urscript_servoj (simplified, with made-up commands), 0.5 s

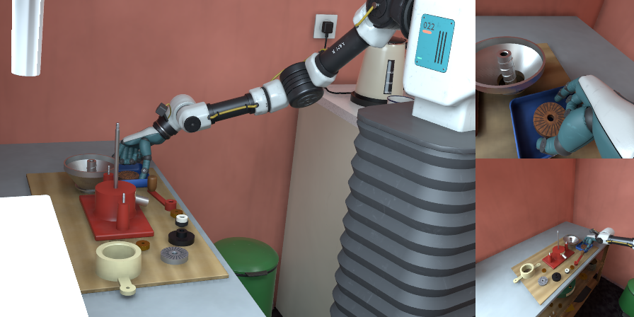R joints 5 44 63 40 -30 48, 449 -615 27, 37 26 -89, 58 -81 0, 45, tips 16 6 125, 14 88 126, 6 44 68, -10 42 59, -22 41 54. Torso joints 412. Base. Camera 1273 969 714, -56 -76 -33, -82 57 8
servoj([0.0819, 0.7689, 1.0941, 0.7004, -0.5237, 0.8400])
rq_move(135)
set_thumb([0.016, 0.006, 0.125])
set_index([0.014, 0.088, 0.126])
set_middle([0.006, 0.044, 0.068])
set_ring([-0.010, 0.042, 0.059])
set_little([-0.022, 0.041, 0.054])
set_torso([0.412])
set_base([0.000, 0.000, 0.0000])

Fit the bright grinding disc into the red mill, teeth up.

servoj([0.0056, 0.8389, 1.2302, 0.6901, -0.5725, 0.9510])
rq_move(169)
set_thumb([0.015, 0.012, 0.124])
set_index([0.015, 0.082, 0.126])
set_middle([0.006, 0.044, 0.073])
set_ring([-0.010, 0.040, 0.065])
set_little([-0.021, 0.039, 0.058])
set_base([0.000, 0.000, 0.0003])
